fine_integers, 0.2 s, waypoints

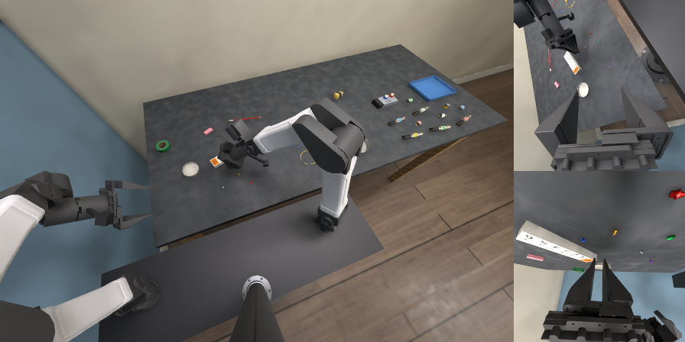R 407 -46 44, 31 62 -72, -90 44 -2, 13. L 281 213 196, 20 -66 -72, -82 28 -49, 75. Camera 15 -22 688, 45 -16 -88, -34 -94 0
40741,-4634,4380,-13042,20657,5021,1344,28133,21271,19611,14141,-23652,10791,7500

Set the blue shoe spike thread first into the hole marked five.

42435,-6419,3816,-14306,19611,6032,1366,28136,21266,19611,14139,-23652,10790,7500
